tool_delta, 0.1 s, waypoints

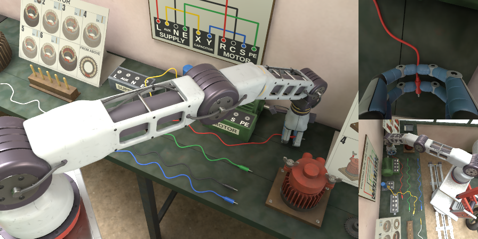R 353 967 726, 0 100 0, 27 0 96, 0, tips 19 -8 130, 18 4 130, -18 10 129, -18 -11 129. Base. Camera 965, -2 76 65, 100 2 0

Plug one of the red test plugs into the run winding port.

R500500499500500498500t500516487i500475479m500476483r500525482 B500500500
